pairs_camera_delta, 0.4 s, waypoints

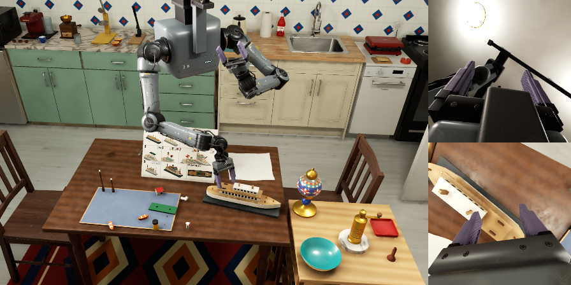R 62 201 1872, 19 94 28, -84 30 -45, 74. L 67 -420 1660, -43 -66 -61, 85 -7 -53, 94. Base. Camera 1379, 1 -83 -56

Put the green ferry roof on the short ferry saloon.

R: position x=-55 y=+16 z=+2 rotation rx=-1.7 ry=+19.4 rz=+12.8 | L: position x=+0 y=+0 z=+0 | base forward=+0 left=+0 turn_left=+0.0
